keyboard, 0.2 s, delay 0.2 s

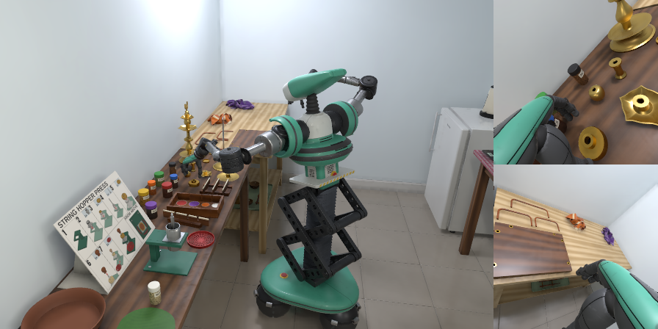R 306 682 2449, 0 100 0, -62 0 78, 96, tips 15 -12 123, 21 106 124, 4 106 125, -13 107 122, -28 104 102. L -284 907 1913, -1 100 2, 89 2 -46, 70, tips 15 -5 124, 24 -89 125, 7 -90 126, -10 -40 66, -21 -40 59. Base. Camera 1748, 0 41 91, 100 0 0

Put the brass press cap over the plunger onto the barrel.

L> d1 f18
